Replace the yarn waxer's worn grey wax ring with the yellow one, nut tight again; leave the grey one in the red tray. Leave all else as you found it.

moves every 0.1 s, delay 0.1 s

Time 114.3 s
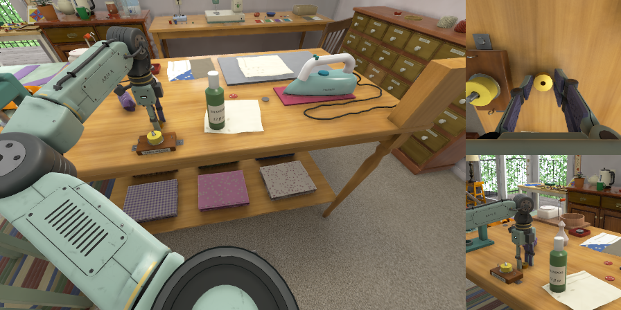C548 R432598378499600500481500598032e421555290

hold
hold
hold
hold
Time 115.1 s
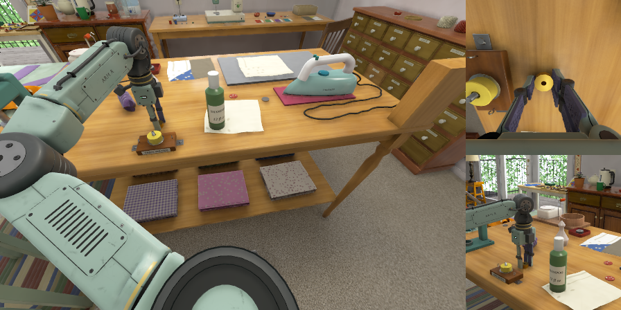C548 R432596378500600501476499597031e421554290

R500473500500458500500
R500468499500449500500
R501468498500446500500e509479499
R501474495500445500500e507479496
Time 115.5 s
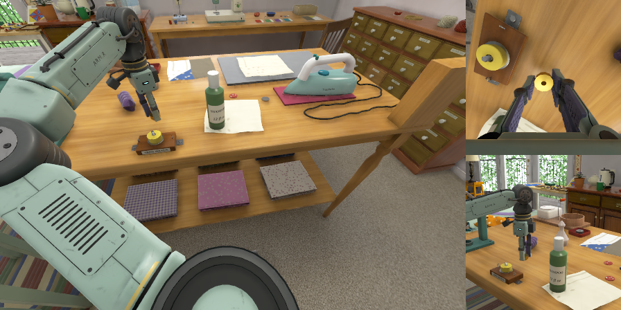C548 R432585377500600501424500565031e424545290

R502478492500443500500e505479492
R503486488500444499500e502482487
R503491485500444499500e500484483
R504496482500444500500e494495482
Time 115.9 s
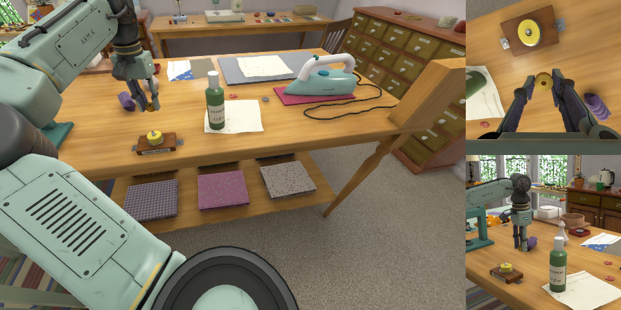C548 R433577374500600501401500490031e426537285

R505498480500443500500
R505500480500443499500e491502483
R504499480500443499500e493499482
R504500480499443499500e492503483
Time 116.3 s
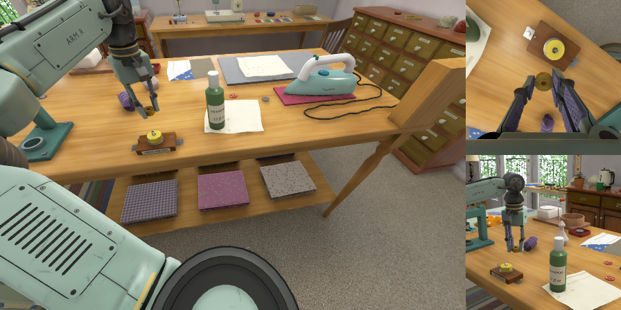C548 R435576365500600501439501421031e422537277

R505499480499442499500e494498482
R505501481500443499500e493502483
R504502482500444500500e496498483
R503507487499449500500e495505489
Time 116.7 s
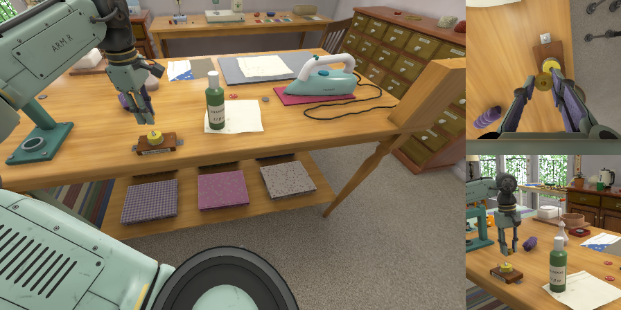C548 R437577357500600501516501401031e420537270

R502510492499453499500e495506494
R501511497500465499500
R499508499500478500500
R500504500500489500500
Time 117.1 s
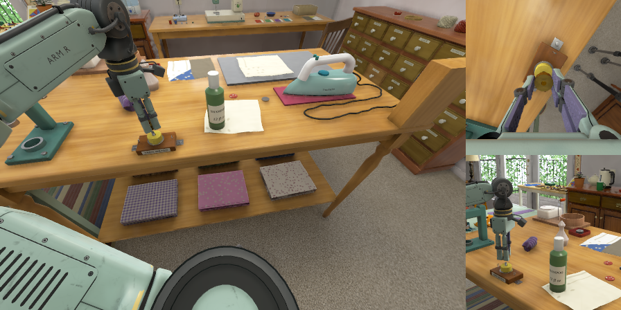C548 R438581354501600501568500427031e419538268

hold
hold
hold
R500503499
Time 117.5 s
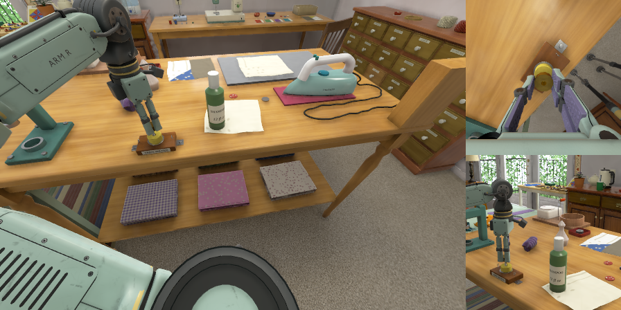C548 R438581354501600501572500431031e419538268

R500505499
R500506500
R500504500
R500504500
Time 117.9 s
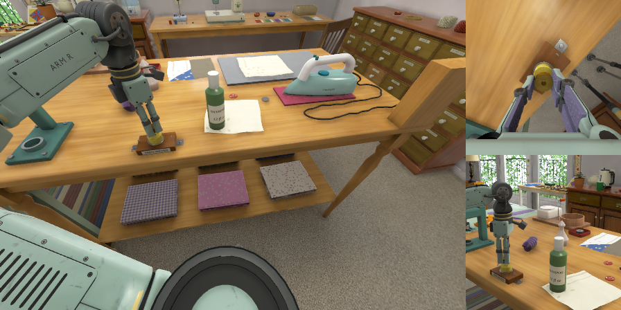C548 R438584354501600501572500431031e418539267

R500504500
hold
hold
hold
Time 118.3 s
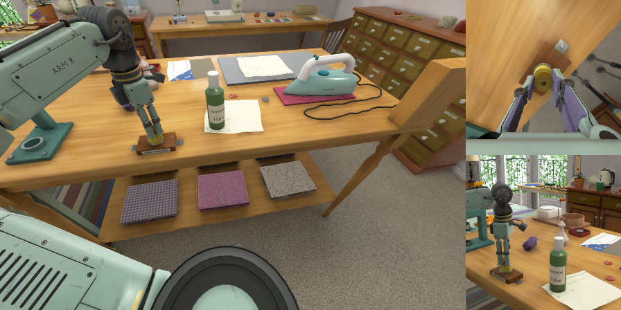C548 R438585354501600501572500431031e418540267

R500502500500502501500
R500504500499507501500
R500503499499525501500
R500503499499545500500e495513503
R500503499499556500500
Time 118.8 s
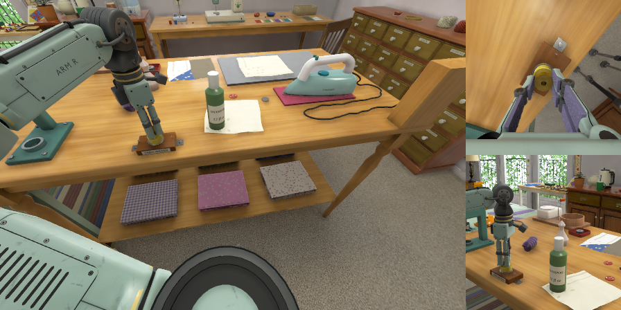C548 R438585354500600500554500416031e417542269

R500503499499559500500e494518503
R499503499499559500500
R499503499499558500500e496516505
R499503499499558500500e499503500
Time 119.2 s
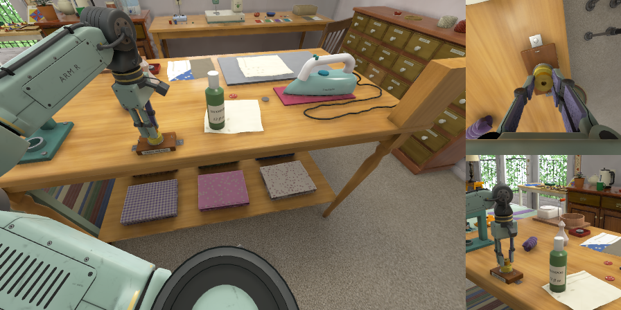C548 R438585354500600501474501403031e415549271

R499503499499559500500e500500500
R499503499499558500500e499503501
R499503499498559500500e500500500
R499503499499559501500e500501501
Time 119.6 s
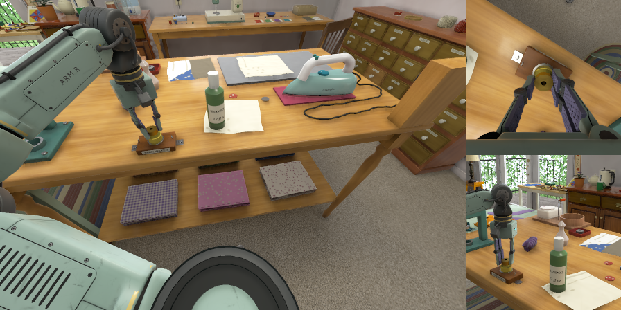C548 R438585354500600501411501455031e415549270

R499503499499559501500e501497499
R498503499499559500500e500499500
R498503499499559500500e499503501
R498503500499559501500e500500500
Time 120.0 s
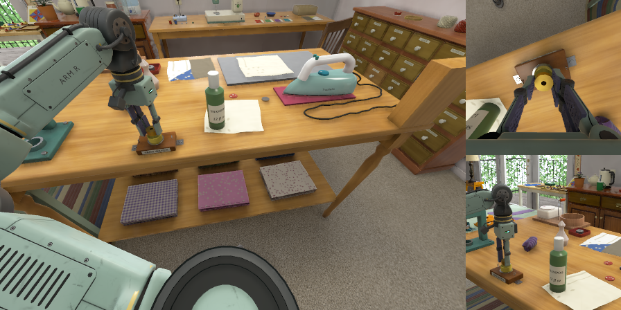C548 R438585354500600500407500536031e414549270

R499503500499559500500e500502501
R499502500499559500500e500500499
R499503500499558500500e500500499
R499503500499558500500e499504501
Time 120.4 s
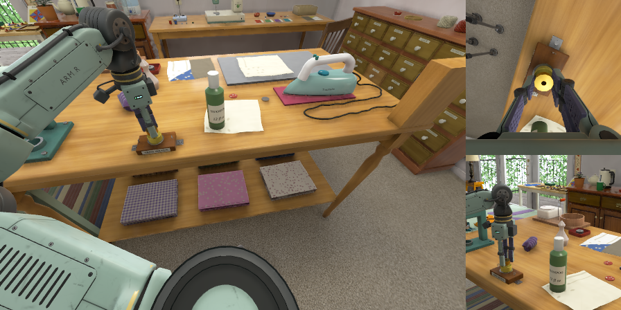C548 R438585354500600500464500593031e415549270

R499503500499558500500e500499500
R499503500499558500500e500500500
R499503500499559500500e500499499
R499503500499559500500e500500500
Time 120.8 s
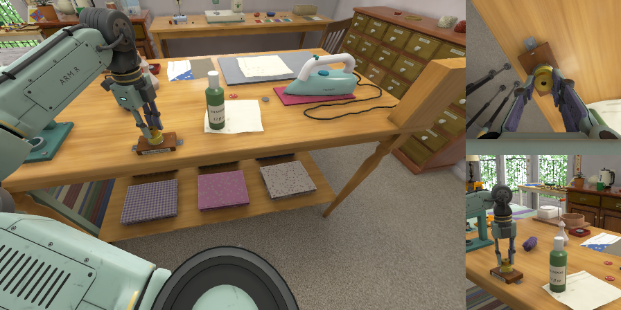C548 R438585354500600500545500589031e415549270

R499503500499558500500e499504502
R500503500499560500500e499506503
R500503500499554500500e500500499
R500502500499536501500
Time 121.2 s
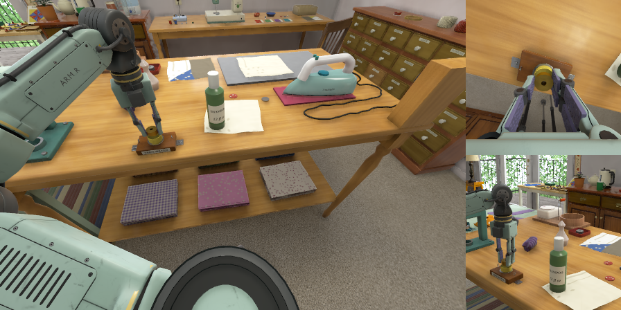C548 R438585354500600501596500527031e415550271

hold
R499502499499503500500
hold
hold
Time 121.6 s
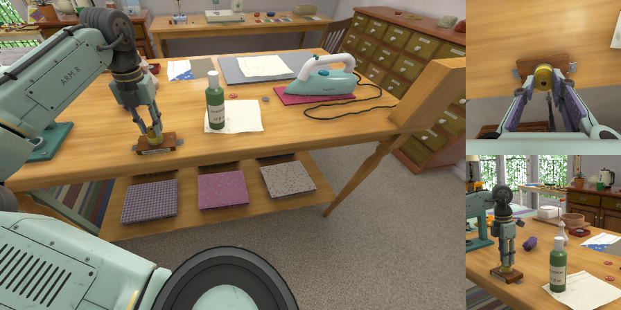C548 R438585354500600500600500506031e415550271

R500502499500499500511
R500501499500493500500e501495498
R500501499500474500500
R500499500500455500500e504485496
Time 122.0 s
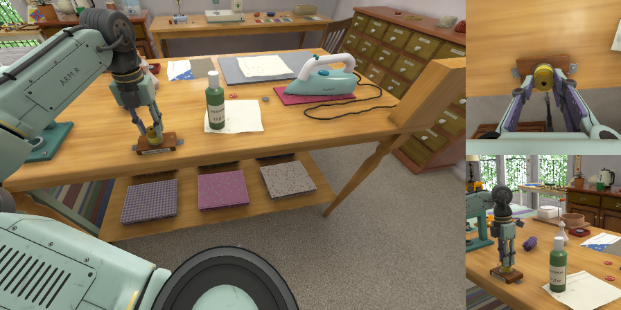C548 R438586354500600500598500522042e415548270

R500499500500445500500
R500500500500441500500e506482495
R500500500500442500500
R500500500500441500500e503492497
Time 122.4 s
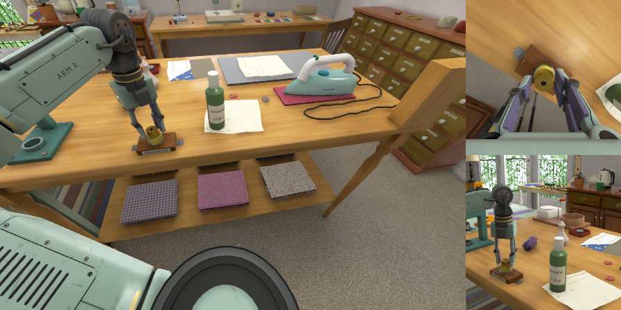C548 R438586354500600500551500586042e417541268

R500500500501442500500
R500500500500441500500e500499499
R500500499500442500500
R500500500500443500500e499502501
